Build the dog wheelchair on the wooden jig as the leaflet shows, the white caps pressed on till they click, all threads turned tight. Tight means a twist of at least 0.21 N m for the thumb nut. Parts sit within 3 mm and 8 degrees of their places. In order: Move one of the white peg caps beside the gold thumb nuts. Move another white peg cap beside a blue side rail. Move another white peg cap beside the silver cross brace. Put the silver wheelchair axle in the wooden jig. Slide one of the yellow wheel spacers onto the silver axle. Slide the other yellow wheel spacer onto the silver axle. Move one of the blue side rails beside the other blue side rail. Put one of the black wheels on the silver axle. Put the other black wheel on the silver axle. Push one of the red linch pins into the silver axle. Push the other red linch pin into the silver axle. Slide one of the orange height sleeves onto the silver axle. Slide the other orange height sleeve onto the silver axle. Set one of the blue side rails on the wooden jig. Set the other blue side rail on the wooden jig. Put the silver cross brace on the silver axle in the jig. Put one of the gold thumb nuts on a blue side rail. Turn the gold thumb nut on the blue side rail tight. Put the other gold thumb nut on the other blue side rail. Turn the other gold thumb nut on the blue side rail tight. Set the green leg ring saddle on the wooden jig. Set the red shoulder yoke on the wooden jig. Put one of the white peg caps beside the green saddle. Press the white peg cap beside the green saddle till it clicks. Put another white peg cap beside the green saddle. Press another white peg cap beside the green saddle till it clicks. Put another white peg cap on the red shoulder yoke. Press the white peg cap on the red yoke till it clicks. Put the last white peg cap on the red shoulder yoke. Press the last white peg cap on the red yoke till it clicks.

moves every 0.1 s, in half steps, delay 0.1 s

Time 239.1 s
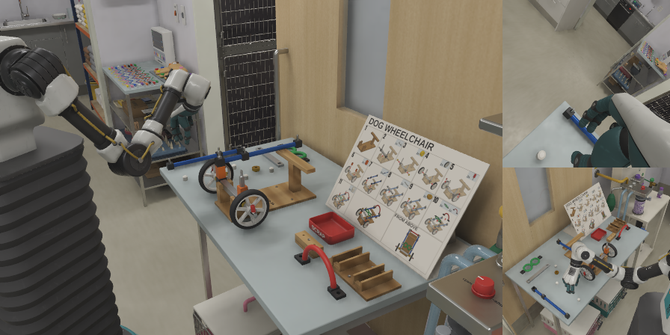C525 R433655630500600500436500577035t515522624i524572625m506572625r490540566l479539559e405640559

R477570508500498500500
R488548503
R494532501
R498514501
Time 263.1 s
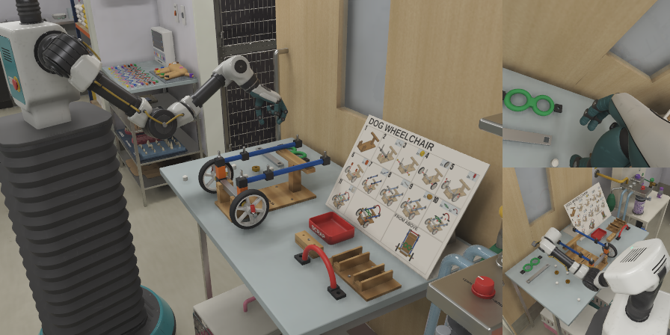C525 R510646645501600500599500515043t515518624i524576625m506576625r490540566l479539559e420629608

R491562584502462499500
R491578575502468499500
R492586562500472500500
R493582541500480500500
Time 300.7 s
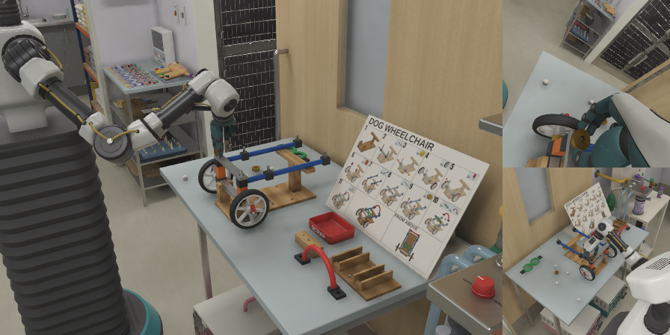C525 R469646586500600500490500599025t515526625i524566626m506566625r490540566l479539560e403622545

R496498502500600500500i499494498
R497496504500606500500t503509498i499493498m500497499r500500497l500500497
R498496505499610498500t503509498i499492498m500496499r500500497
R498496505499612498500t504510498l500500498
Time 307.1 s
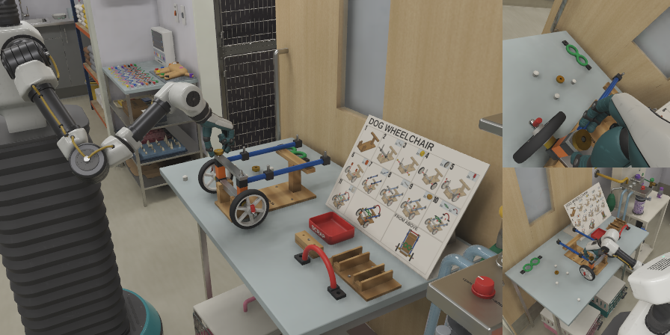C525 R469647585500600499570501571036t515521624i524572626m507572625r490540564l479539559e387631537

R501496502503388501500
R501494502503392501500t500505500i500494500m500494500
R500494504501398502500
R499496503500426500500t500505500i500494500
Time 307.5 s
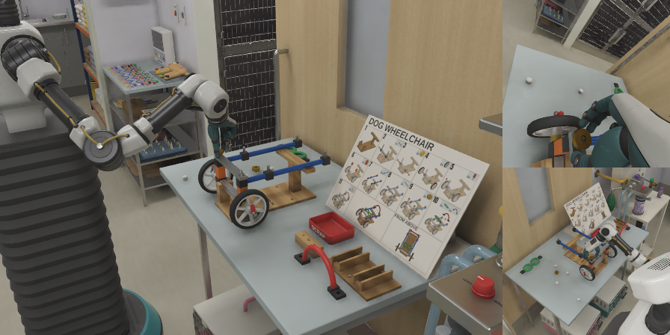C525 R469647585500600500502500600031t515523624i524569626m507569626r490540566l479539559e398623539

R497496504500472500500t500501500i500498500m500499500
R496496500500522500500t500505499i500496499m499497499r500500499
R496496497500562500500t500510497i499495498m499496498r500500497l500500497
R496496497499586498500t500506499i500497499m500498499l501500497
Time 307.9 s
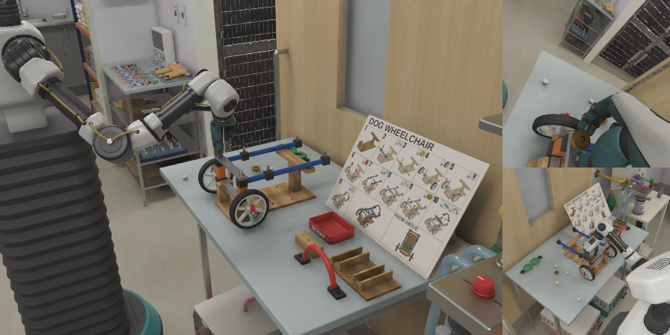C525 R469647586499600500491500600025t515526624i524566626m506565625r490540566l479539559e402622545

R496496500499600498500t501505499i499495499m500498500r500500497
R497496504500608500500t503506499i499493498m500497499r500500497l501501497
R497498504502610499500t503507499m500495499
R497498504501610497500t503509498i499493498m500495498r500500497
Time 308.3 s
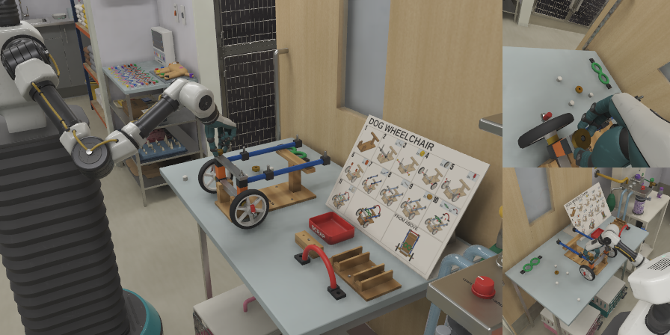C525 R469647585499600500557501582022t514528624i524565625m506564625r490540562l479539555e391626534

R499496503499610498500t504511498r500500497l500500498
R500496504500610500500t504510498m500497499l500500498
R500496504498608501500t504509498r500501497l500500498
R499498503498606501500t503508498i499495499m500498499l500501498
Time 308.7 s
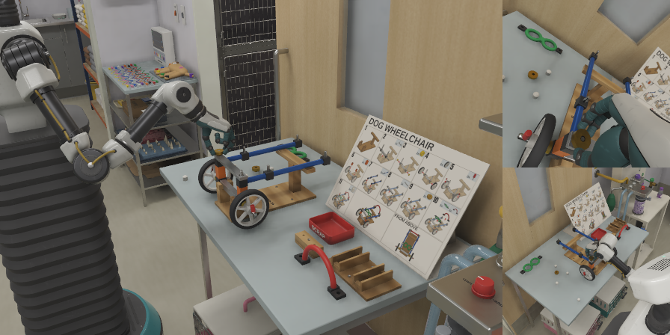C525 R469647585500600501598500521021t514528624i524565625m506563625r490540559l479540553e384638548

R497498504498610501500t503507498i499496499
R497498504497614499500t503506498m500499499r499502499
R497498504496610502500t503506499m500499500l500501500
R500496504496600502500t503508499i499495499m500498500
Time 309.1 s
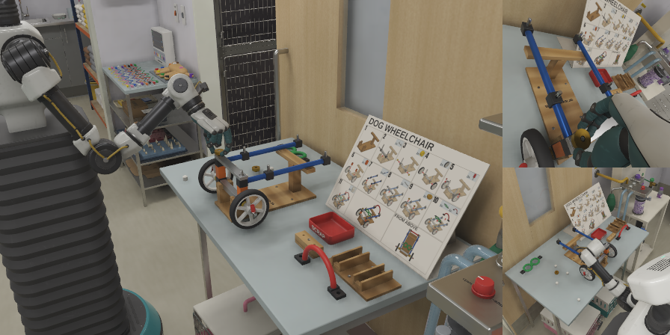C525 R469647585500600501585500447022t514527624i524565625m506563624r490542557l479541551e383643576

R499496503498566501500t504511498i499494499m500496499
R499496503497530499500t504512497
Rt504510498
Rt503508498m500498499r500501499
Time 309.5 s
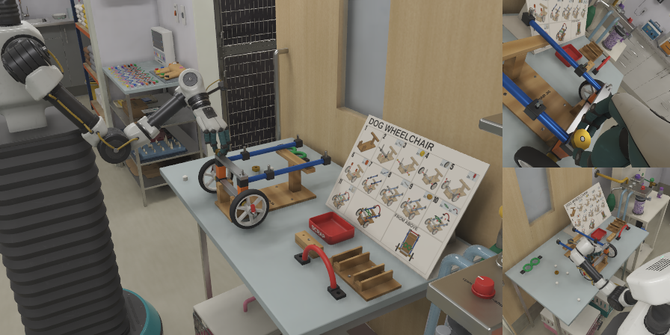C525 R469647585500600500559500419021t515528624i524565626m506563624r490542557l478542551e388639588

Rt503506499i499496499r500501500
R498498501500496500500t502504499i500497499m500499500r501500500
R498498501500486500500t500501500i500499500m500499500r500499500
R498498501500468500500t500499500i500502500m500502500
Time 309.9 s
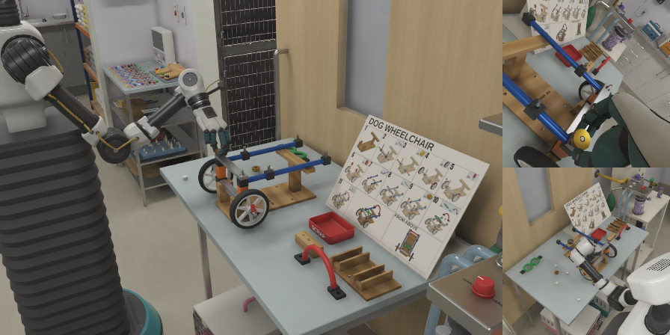C525 R469647585500600500560500420022t515527624i524565626m506563625r490543557l478542551e387639588

R497498504500440500500t500497500i500504500m500504500
R496498502500414500500t500494500i500507500m500508500r500500501l500499501
R496496502500396500500i500506500m500509501r500499502l500498504
R497494499500390500500t500498500r500499506l500499503
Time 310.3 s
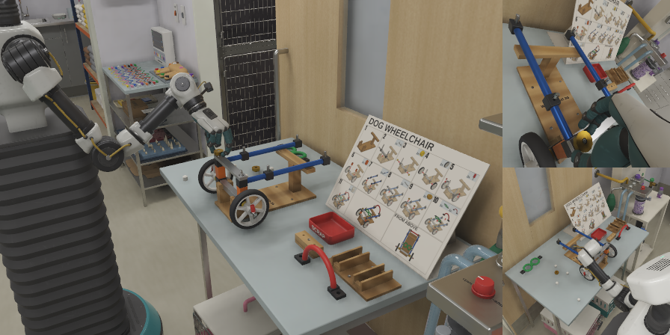C525 R469647585500600500590500456032t515522624i524570626m506569625r490542557l478541552e384642580

R498494501500390500500i500501500m500502501r500499504l501498503
R496496502502394499500l501499504
R497496504503394501500m500499500r500500502l501499504
R496496502503394501500r500500502l500501503
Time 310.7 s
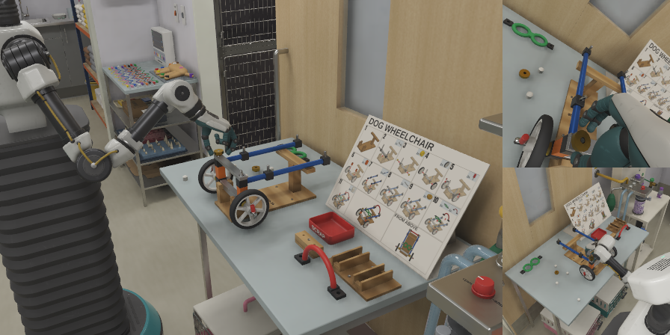C525 R469647585500600499596500529036t515521624i524573626m506572626r490541562l479539557e383640553

R496496502503394501500r500500502l500500502
R496496502503392501500r500500502
R501496502503390501500r500500502
R501496502502390499500t500502500i500496500m500497500
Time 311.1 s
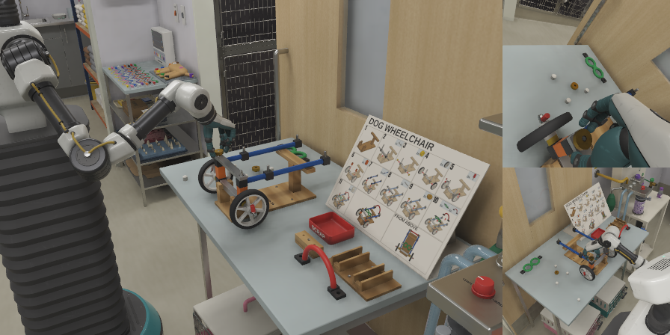C525 R469647585500600499541501591036t515522624i524573626m506572626r490541565l478539559e392625534

R501494502502394499500t500505500i500494500m500494500
R499494503500402500500i500494500
R497494504500440500500t500505500i500495500m500495500
R496496502500486500500t500501499i500498499m500499499
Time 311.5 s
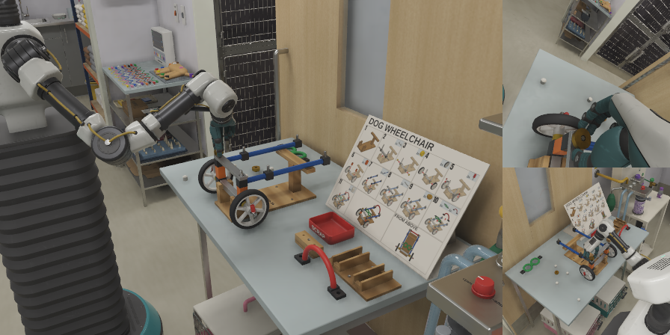C525 R469647586500600500480500598026t516525625i524567626m506566626r490541565l478539559e403622547

R497496499500536500500t500505499i499497499m500498499r500500499l501501499
R497498499500570500500t500508498i499496499m500497499r500500497l501500497
R497498499500594500500i499495499m500497499
R496498502500604500500t501508498i499494498m500496498r500500497l501500497
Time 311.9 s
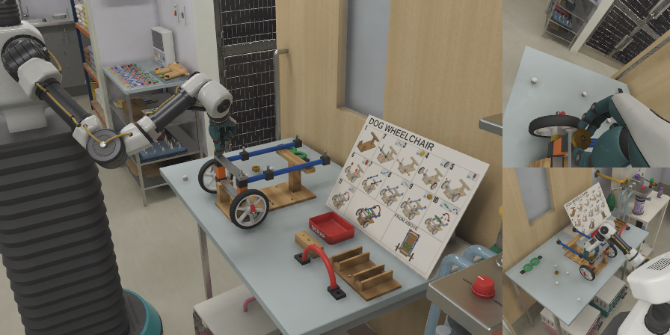C525 R469647585500600500520500598022t514528624i524566626m506564625r490541563l479539557e396624537

R497496504500608500500t503509498i499493498m500496498r500500497l501501497
R497496504499612498500t503510498i499493498
R497496504499612498500m500496499r500500497l500500498
R497496504499608498500t504511497i499493498l500500498
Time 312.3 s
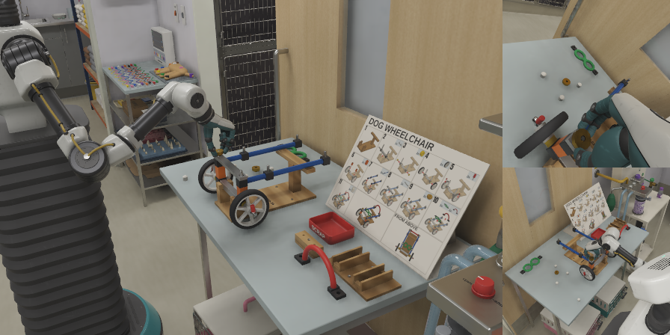C525 R469647585499600500576501565021t514528624i524565625m506564624r490541560l479540554e388629535

R500496504499608498500r500501497l500500498
R500496504499608498500
R500496504498608501500
R499496503498612501500t504510498r499501499l500501499
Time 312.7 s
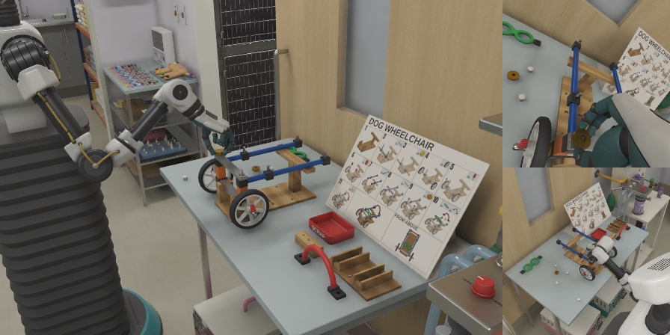C525 R469647585500600501600500497021t514528624i524565625m506563624r490541557l479540552e383642558

R499496503498614501500
R497496504497608499500
R497496504497588499500t503508498i499495499m500498499r500501499
R499496503498544501500t501502500i500499500m500499500r501500500
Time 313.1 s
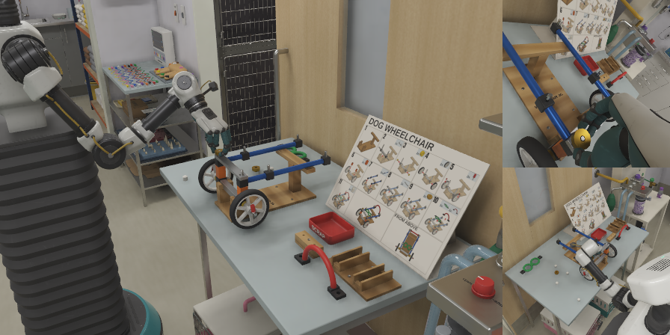C525 R469647585500600501571500430021t515528624i524565625m506563624r490542557l478541552e385641583

R499496503498494501500t500499500i500501500m500501500
R498496501498450501500t500497500i500503500m500504500r500499500
R496498502500420500500t500495500i500505500m500505500
R496496502500400500500
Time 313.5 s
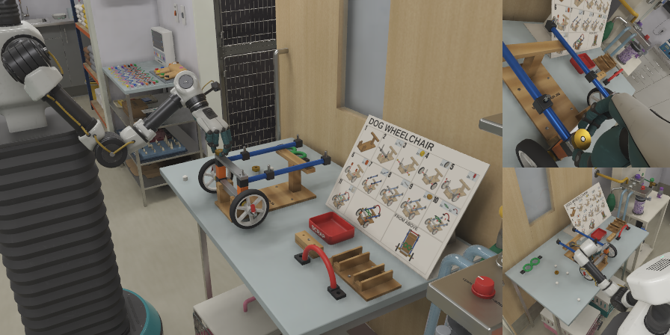C525 R469647585500600500578500438027t515525624i524567625m506566624r490542557l479541551e385641584

R496496502500390500500m500502500
R498496501500388500500m500503500r500500502l500499502
R496496502500392500500i500501500r500499504
R496496502502394499500m500503501l500499505
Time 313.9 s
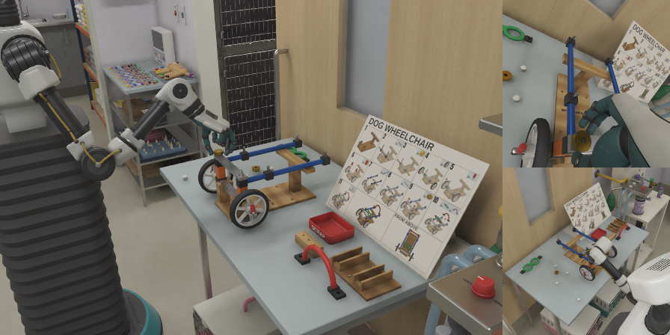C525 R469647585500600499600500508033t514522624i524571625m506569625r490541558l478540552e383642562

R497496504503394501500i500501500r500499506
R497496504503392501500t501500500
R499496503503392501500r500500504l500500502
R498496501503390501500r500500502
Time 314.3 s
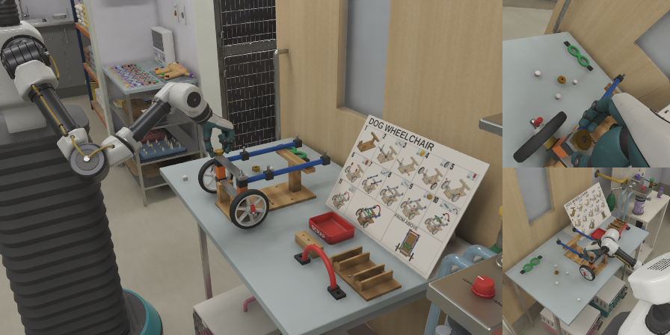C525 R469647585500600499568501573035t515522624i524572625m506572625r490540564l478539557e387631537

R501494502503390501500r500500502l500500502
R501494502502394499500t500505500i500495500m500495500l501500502
R499496503502400499500
R497496504500430500500i500495500m500494500
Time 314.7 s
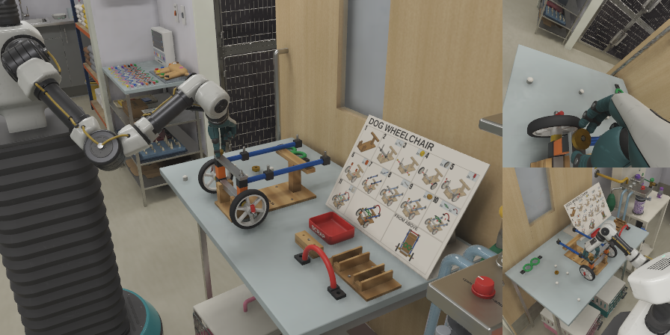C525 R469647585500600500500500600031t515524624i524570625m506569626r490540566l478539559e398623540

R496494502500476500500t500504500i500496500
R497496499500526500500t500503499i500498499m500498499
R496496497500564500500t500507498i499497499m500497498r500500497l500500498
R497496499500590500500t501508498i499496499
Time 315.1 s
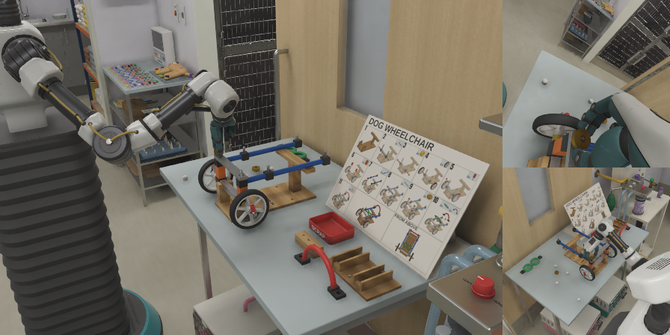C525 R469647586500600500492500600025t515526624i524567625m506565625r490540566l479539559e402622545

R496496502500604500500i499495499r500500497l501500497
R497498504500608500500t502508499i499494499m500497499r500500497
R497498504499610498500t502509498i499494498m499496499r500500497l501501498
R498498505499610498500t503509498r500500497l500500498
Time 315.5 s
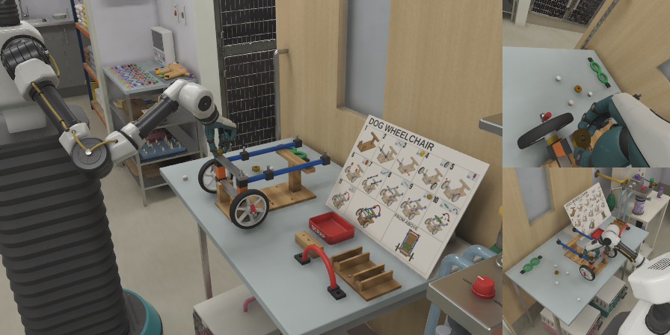C525 R469647585499600500559501581022t514528624i524566625m507564624r490540562l479539556e391626534

R498498505499610498500t503511497i499493498m500495499r500500497l500500498
R500496504500608500500l500500498
R499496503500606500500r500501497l500501498
R499498503498608501500
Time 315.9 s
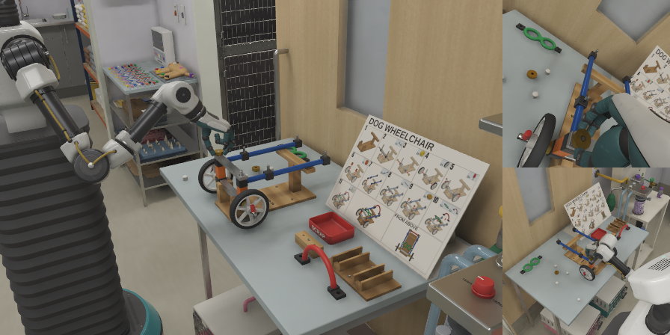C525 R469647585500600501598500519021t514528624i524565625m506563625r491540559l479540554e383639549

R497498504498612501500
R498498505498614501500t504512498r499501499l500501498
R500498504496608500500
R500496504496598500500
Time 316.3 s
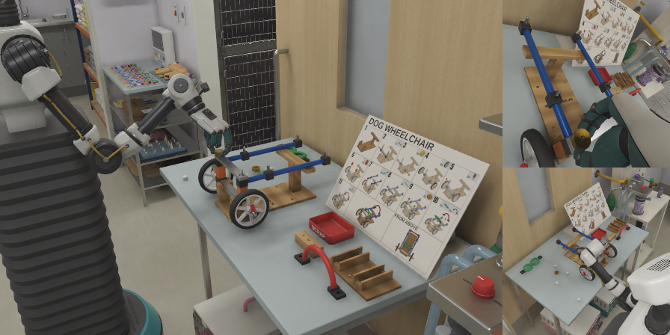C525 R469647585500600501584501446021t514528624i524565625m506563625r490541557l478541552e383643577

R499496503498564501500t504510497i499495499m499497499r500501499
Rt504508498i499496499m500498499
R498498501t504506498i500497499m500499499r500502499
Rt503506499i500496499m500499500r500501500l500500501
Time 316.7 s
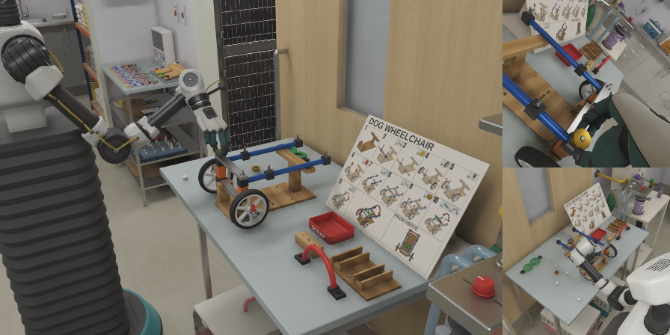C525 R469647585500600500559500419022t515528624i523565625m506563624r490542556l478542551e388639587

Rt503508498
R499496503498496501500t501504500i499498500m500499500
R499498503500486500500t500501500i499500500m500500499l500500499
R498498501500464500500t500498500i500502500m500502500
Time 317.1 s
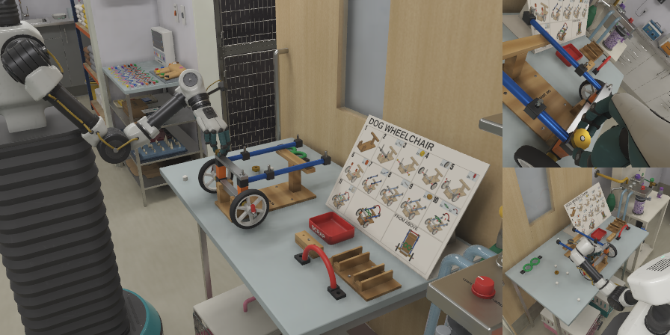C525 R469647585500600500561500420022t515527624i524566625m506563625r490543556l478542552e388639588

R498498501500436500500t500496500i500504500m500504500
R496496502500414500500t500495500i500505500m500505500
R496496502500396500500i500503500
R496496500501390497500m500503500r500499500l501500501
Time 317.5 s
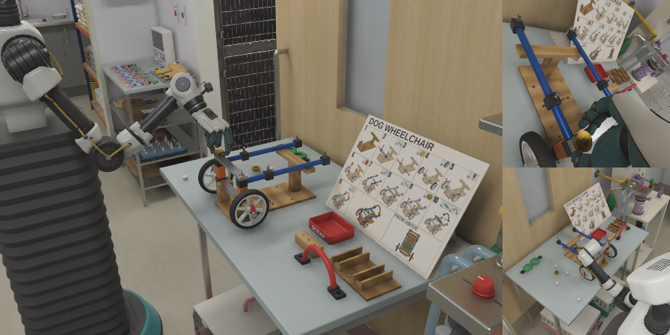C525 R469647586499600500590501457031t515523624i523570625m506568624r490543556l478542551e384642580

R496496500501388497500i500501500m500503501r500499502l501499503
R496496502502392499500r500498506l501497504
R497496504501394502500l500498505
R497496504501396502500m500501500r500499503l500499503
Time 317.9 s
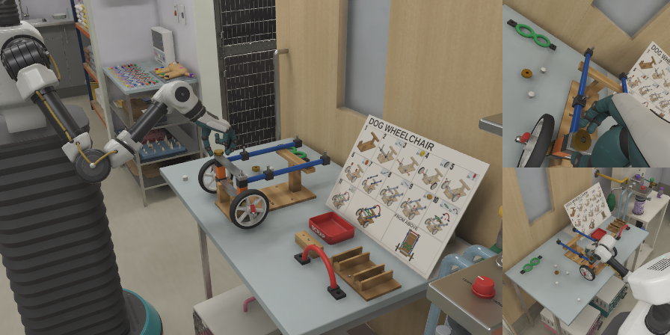C525 R469647585500600499592501540035t515521624i524571625m506571625r490541561l478539555e384637545

R499496503503394501500r500500502l500500502
R498496501503392501500r500500502l501500502
R500494500503390501500
R501494502503390501500t500504500i500497500m500497500r500500503l501500503
